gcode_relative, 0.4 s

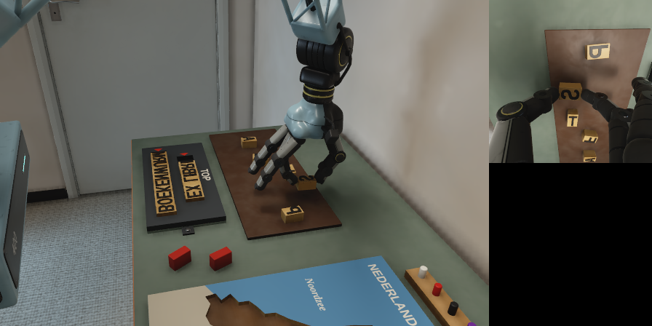R 700 161 59, -4 1 -100, -98 21 4, 36, tips 0 -31 175, 30 108 169, 0 28 178, -30 111 168. Camera 285 -516 536, 32 81 -50, 93 -37 1

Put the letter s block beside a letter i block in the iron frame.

G91 G1 X-53.3 Y61.1 Z3.5 A0.2 B1.4 C1.2 S21.3
M100 (index) 0.0 -1.2 0.8
M100 (ring) 0.0 -2.5 1.6
